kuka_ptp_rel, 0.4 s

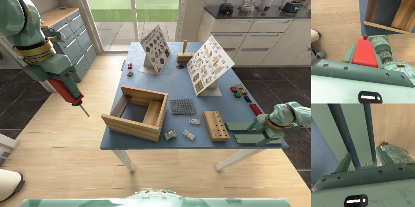R joints 79 72 -112 82 -107 61 -97, 392 -521 48, -1 -1 -100, -100 -1 1, 76. L joints 119 61 -100 117 143 -116 78, 403 280 365, 1 0 -100, -28 -96 -1, 42. Torso joints 378. Base. Head 0 50. Camera 129 0 630, 64 0 -77, 0 -100 0

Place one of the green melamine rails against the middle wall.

R: PTP_REL {A1 -3.97, A2 -3.41, A3 -0.23, A4 -4.20, A5 2.74, A6 -4.67, A7 0.65}
L: PTP_REL {A1 0.11, A2 0.08, A3 0.00, A4 0.12, A5 0.08, A6 -0.04, A7 0.06}
L: GRIP(31.8)
